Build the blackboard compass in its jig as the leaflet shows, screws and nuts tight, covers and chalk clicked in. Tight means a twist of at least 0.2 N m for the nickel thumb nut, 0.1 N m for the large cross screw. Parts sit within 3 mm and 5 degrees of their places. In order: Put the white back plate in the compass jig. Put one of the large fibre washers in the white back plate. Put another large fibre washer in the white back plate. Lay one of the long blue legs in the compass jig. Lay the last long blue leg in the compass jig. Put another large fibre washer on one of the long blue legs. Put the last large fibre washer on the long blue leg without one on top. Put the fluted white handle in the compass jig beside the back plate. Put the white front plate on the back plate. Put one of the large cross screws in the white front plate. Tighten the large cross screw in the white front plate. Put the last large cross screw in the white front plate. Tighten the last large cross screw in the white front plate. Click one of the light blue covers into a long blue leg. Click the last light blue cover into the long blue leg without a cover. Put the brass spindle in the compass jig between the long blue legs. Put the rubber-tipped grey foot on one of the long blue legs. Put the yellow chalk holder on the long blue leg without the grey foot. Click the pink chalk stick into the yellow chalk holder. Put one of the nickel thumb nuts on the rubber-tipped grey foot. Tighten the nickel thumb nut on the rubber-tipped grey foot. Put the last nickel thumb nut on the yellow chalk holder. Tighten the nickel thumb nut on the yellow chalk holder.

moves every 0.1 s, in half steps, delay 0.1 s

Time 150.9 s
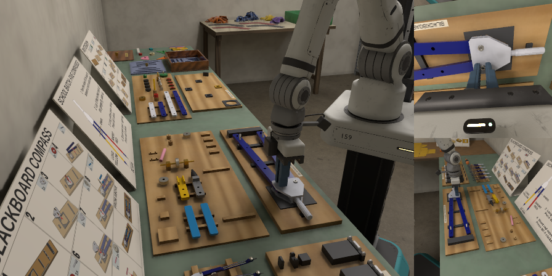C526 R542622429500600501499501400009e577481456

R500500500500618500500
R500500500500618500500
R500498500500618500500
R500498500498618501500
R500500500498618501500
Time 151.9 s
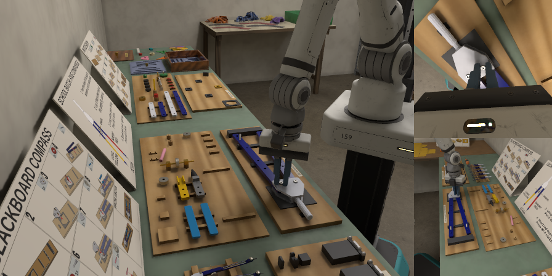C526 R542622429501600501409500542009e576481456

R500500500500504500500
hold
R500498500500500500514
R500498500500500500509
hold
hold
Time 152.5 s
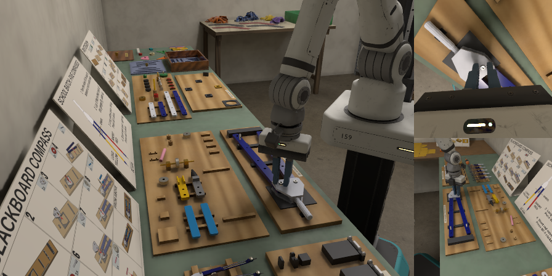C526 R542622429500600501410500544023e576481456

hold
R501500502
R501500502500492500500
R500500500500452500500
R500500500500410500500
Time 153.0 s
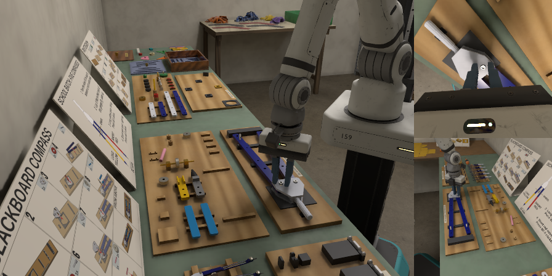C526 R542622429500600501408500539018e576481456

R500500500500388500500
R500500500500384500500
R500500500500382500500
R500500500500382500500
R500500500500382500500
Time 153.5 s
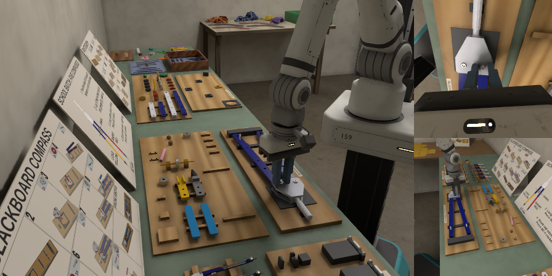C526 R542622429500600501425501434018e576481456

R500498500500384500500
R500498500500384500500
R500500500500382500500
R500500500500382500500
R500500500502382499500
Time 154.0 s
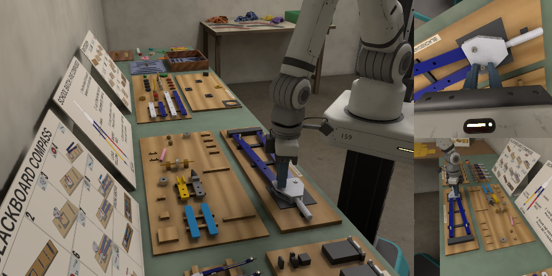C526 R542622429500600500510500400018e576481457

R501500502502382499500
R500500500500382500500
R500500500500384500500
R500498500500384500500
R500500500500382500500
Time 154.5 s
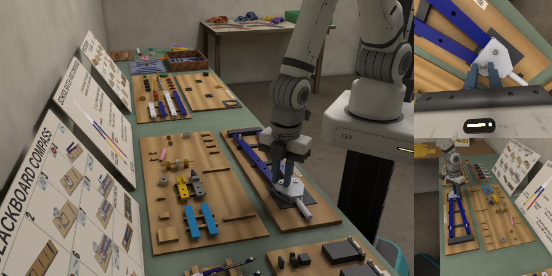C526 R542622429501600501591500459018e576481456

R500500500500382500500
R500500500500382500500
R500498500500382500500
R500498500500384500500
R501500502500384500500
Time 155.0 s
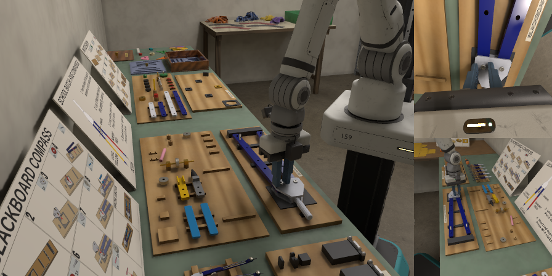C526 R542622429501600501580499560018e576481456

R500500500500382500500
R500500500500382500500
R500500500500382500500
R501500502500390500500
R500500500500430500500
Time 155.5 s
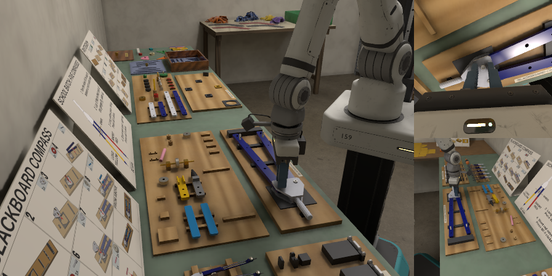C526 R543622429501600501479499598018e576481456

hold
R500500500500496500500
hold
R500498500500500500481
hold
hold
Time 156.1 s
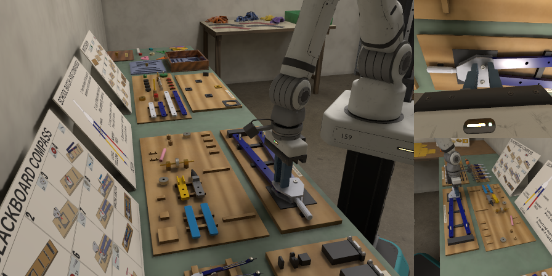C526 R542622429500600501467499594017e577481456

hold
hold
hold
R500500500498508501500
R500500500498546501500
R500500500500590500500
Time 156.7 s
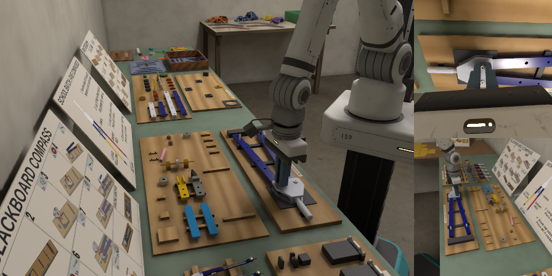C526 R542622429500600501472499596009e577481456

R500500500499612498500
R500500500500616500500
R500500500500618500500
R500500500500618500500
R500500500500618500500
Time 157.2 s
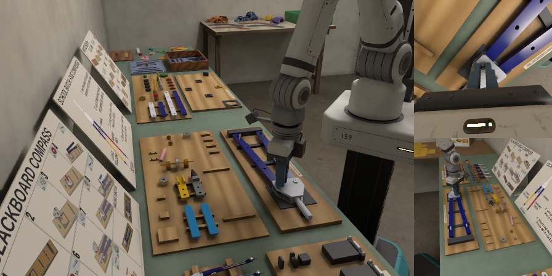C526 R542622429500600501566499575009e577481456

R500500500500618500500
R500500500500618500500
R500500500500616500500
R501500502500616500500
R501500502500618500500
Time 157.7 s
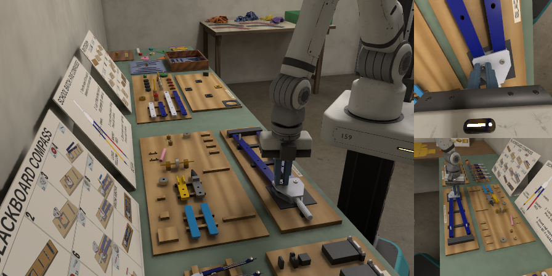C526 R542622429500600501598500479009e577481456

R500500500500618500500
R500500500500618500500
R500500500498618501500
R500500500498618501500
R500500500500616500500
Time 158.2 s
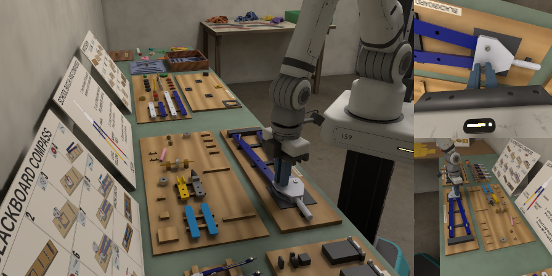C526 R542622429500600501519501402009e577481456

R500500500499616498500
R500500500500618500500
R500500500500618500500
R500500500500618500500
R500500500498618501500
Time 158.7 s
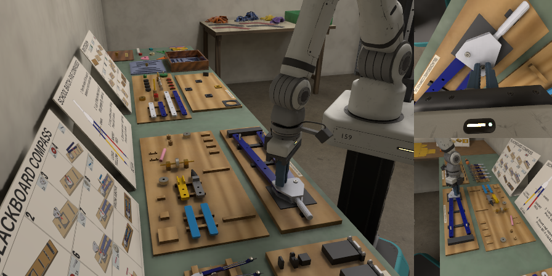C526 R542622429501600501432501427009e576481456

R500500500498618501500
R500500500500616500500
R500500500500616500500
R500500500500610500500
R500500500500572500500
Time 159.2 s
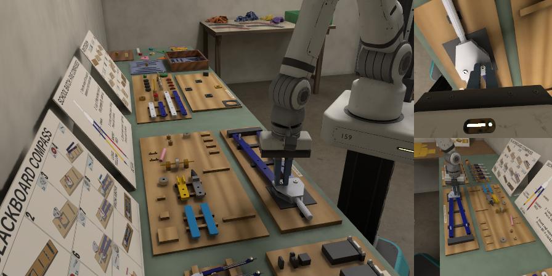C526 R542622429500600501403500523009e576481456

R500500500500528500500
hold
hold
R500500500500500500514
R500500500500500500509
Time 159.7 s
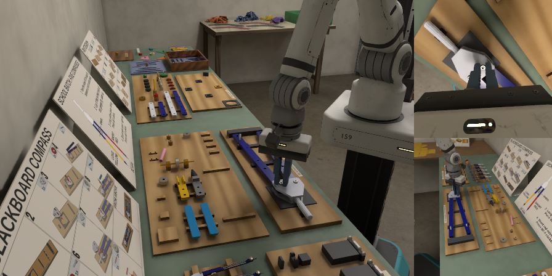C526 R542622429500600501410500544009e576481456

hold
hold
R500500500500492500500
R500500500500452500500
R500500500500410500500
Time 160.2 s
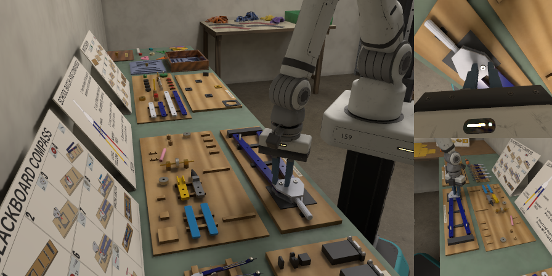C526 R542622429500600501405500531018e576481456

R500500500500388500500
R500500500500384500500
R500500500500382500500
R501498502500382500500
R501498502500382500500
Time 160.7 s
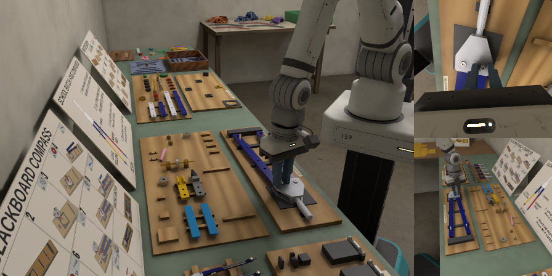C526 R542622429500600501425501434018e576481456

R500500500500384500500
R500500500500384500500
R500500500500382500500
R500500500500382500500
R500500500502382499500
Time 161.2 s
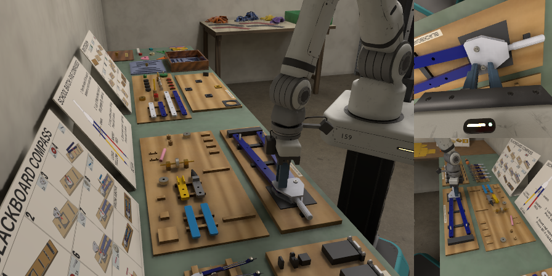C526 R543622429500600500520500402018e576481456

R500500500502382499500
R500500500500382500500
R500500500500384500500
R500498500500384500500
R500498500500382500500
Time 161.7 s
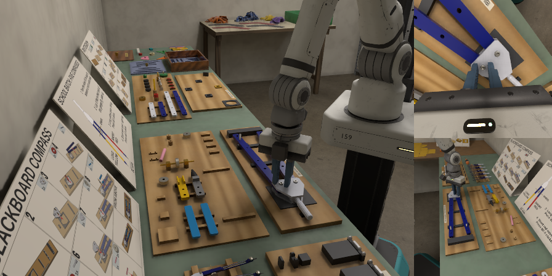C526 R542622429501600501595500469018e576481456

R500500500500382500500
R498500501500382500500
R500500500500382500500
R500500500500384500500
R501500502500384500500
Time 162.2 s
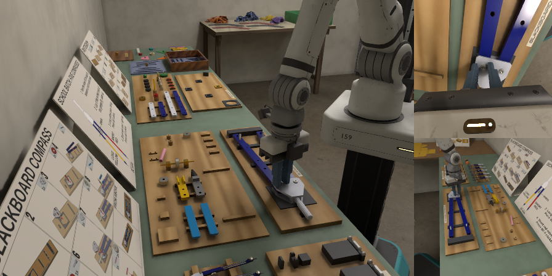C526 R542622429501600501574499568018e576481456

R500500500500382500500
R500498500500382500500
R500498500500382500500
R500500500500390500500
R500500500500430500500
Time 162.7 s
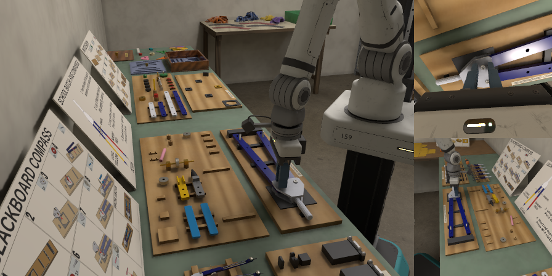C526 R542622429500600501479499598018e576481456

hold
R500500500498496501500
hold
R500500500500500500500
hold
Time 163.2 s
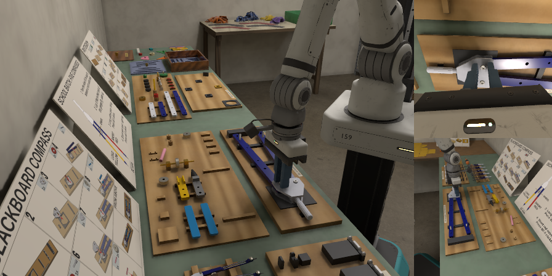C526 R542622429500600501467499594018e576481456

hold
R501498502500500500482
hold
R500500500
hold
hold
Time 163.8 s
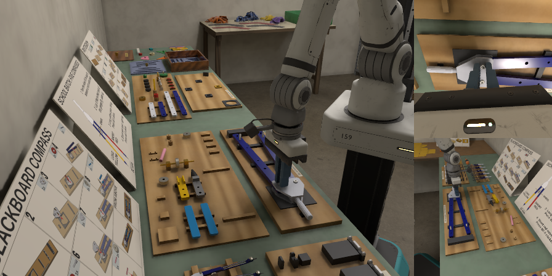C526 R543622429500600501467499594009e577481456

hold
R500500500500508500500
R500500500500546500500
R500500500500586500500
R500500500500608500500
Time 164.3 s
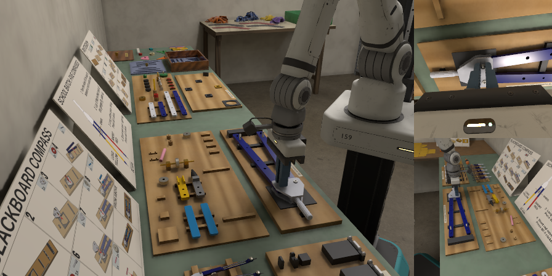C526 R543622429500600501498499600009e577481456

R498500501500612500500
R498500501500612500500
R500500500498612501500
R500500500498614501500
R500500500500614500500
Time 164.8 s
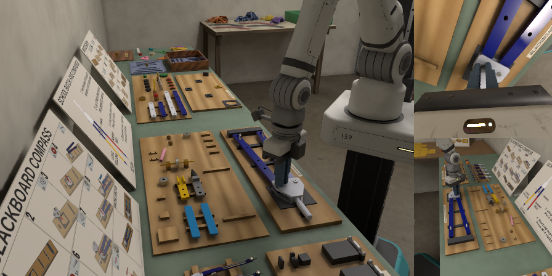C526 R542622429500600500584500555009e577481456

R500500500500614500500
R501500502500612500500
R501500502500612500500
R500500500499614498500
R500500500499614498500
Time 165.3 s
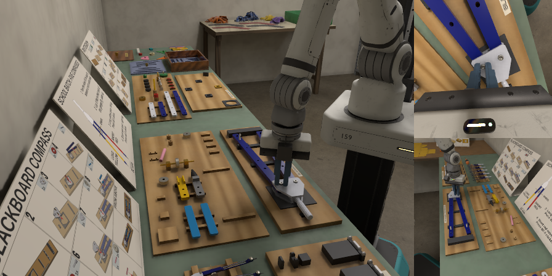C526 R542622429500600501591500458009e576481456

R501500502500614500500
R501500502500612500500
R501500502500612500500
R500500500499614498500
R502500499499614498500
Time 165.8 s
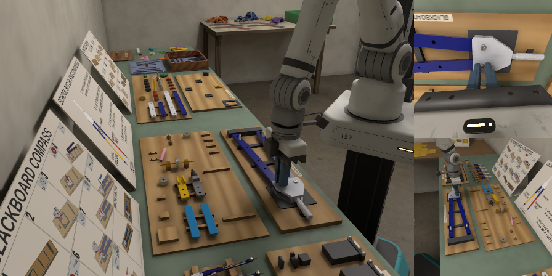C526 R542622429500600501512501401009e576481456

R502500499500614500500
R500500500500608500500
R500500500500576500500
R500500500500540500500
R500500500500518500500
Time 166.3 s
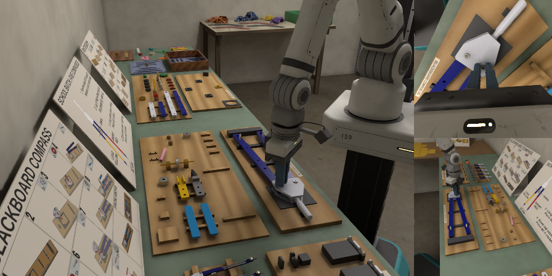C526 R542622429501600501440501420009e576481456

R500500500500512500500
R500500500500508500500
R500500500500506500500
hold
hold
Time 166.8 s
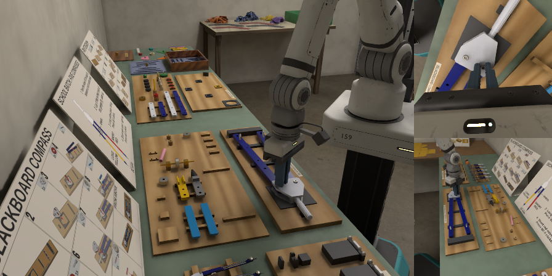C526 R542622429501600501435501424009e576481456

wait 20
R500500500500500500514
R500500500500500500509
hold
hold
hold
